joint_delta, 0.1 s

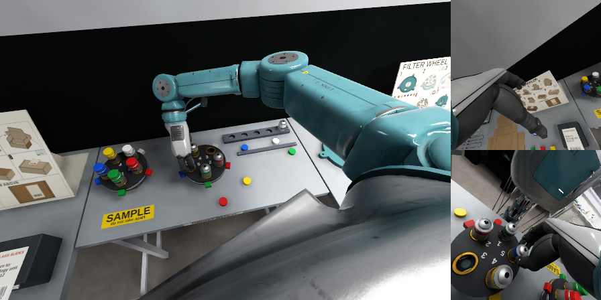R joints 82 20 -95 70 118 -88 -108, 422 -94 118, 0 -1 -100, -91 42 0, 23, tips 15 27 124, 25 65 125, 7 65 125. L joints 108 58 -49 97 80 -112 33, 446 351 528, 0 0 -100, -100 0 0, 96, tips 15 12 123, 21 -106 124, 4 -106 125. Torso joints 392. Base. Head -31 54. Camera 105 -38 589, 51 -31 -81, -52 -85 0

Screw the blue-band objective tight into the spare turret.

R491547516553501567597485t505536485i497482494m499482492 L500500500500500500500500 B500500500 E501500
